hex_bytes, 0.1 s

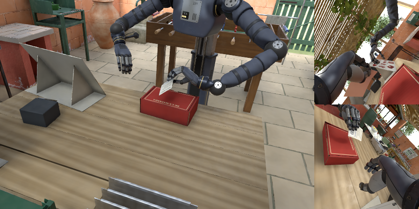R -135 471 1101, 3 98 -21, 41 -20 -89, 44, tips 15 16 124, 21 77 126, 4 74 125, -12 76 122, -27 74 109. L 87 463 995, -87 47 13, 38 82 -43, 0, tips 16 -42 122, 22 -52 125, 4 -51 125, -13 -48 121, -28 -49 109. Base. Camera 1422, 3 52 85, 100 -5 0

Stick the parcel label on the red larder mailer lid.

8739107F983B82576BA1480080F8008007EC8008007EC8008007E68008007ED8008AC7D57DD81385F883FFF7F780F80180080080080080080080D8107FF800800800800800800
